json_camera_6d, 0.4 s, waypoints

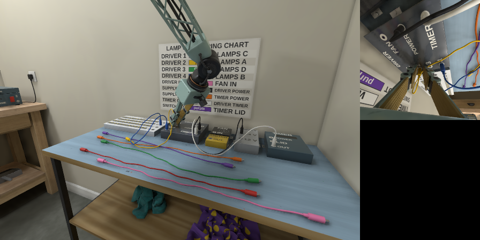R -20 3 848, -37 62 69, -80 17 -58, 23. Camera 1155, 0 -96 -29
{"arm": {"position": [-0.020, 0.003, 0.848], "rotation": [0.478, 0.763, -0.435, -0.797, 0.167, -0.581], "gripper": 0.023}}

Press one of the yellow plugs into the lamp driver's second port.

{"arm": {"position": [-0.009, -0.020, 0.825], "rotation": [0.482, 0.760, -0.436, -0.796, 0.171, -0.581], "gripper": 0.023}}
